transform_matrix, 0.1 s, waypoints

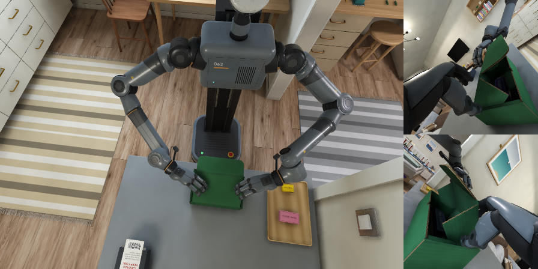R 548 -124 115, 38 50 -78, 35 70 62, 55, tips 18 14 124, 27 88 124, 6 83 124, -15 79 121. L 555 80 149, 25 -41 -88, -26 84 -47, 62, tips 17 -8 124, 27 -86 125, 6 -85 125, -16 -82 121. Base. Camera 724 -106 1073, -41 -1 -91, -6 100 1
right matrix: -0.855 0.351 0.381 0.548 0.510 0.701 0.499 -0.124 -0.092 0.621 -0.778 0.115; gripper: 0.055; thumb: 0.018 0.014 0.124; index: 0.027 0.088 0.124; middle: 0.006 0.083 0.124; ring: -0.015 0.079 0.121
left matrix: -0.932 -0.259 0.252 0.555 -0.346 0.844 -0.410 0.080 -0.107 -0.470 -0.876 0.149; gripper: 0.062; thumb: 0.017 -0.008 0.124; index: 0.027 -0.086 0.125; middle: 0.006 -0.085 0.125; ring: -0.016 -0.082 0.121
base: 0.000 0.000 0.000

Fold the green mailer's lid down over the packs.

right matrix: -0.855 0.353 0.381 0.549 0.511 0.701 0.497 -0.125 -0.092 0.619 -0.780 0.110; gripper: 0.057; thumb: 0.016 0.011 0.124; index: 0.027 0.086 0.124; middle: 0.006 0.082 0.124; ring: -0.016 0.080 0.121
left matrix: -0.950 -0.256 0.180 0.537 -0.308 0.867 -0.392 0.091 -0.056 -0.427 -0.902 0.164; gripper: 0.068; thumb: 0.017 -0.004 0.124; index: 0.027 -0.089 0.125; middle: 0.006 -0.089 0.125; ring: -0.017 -0.090 0.121
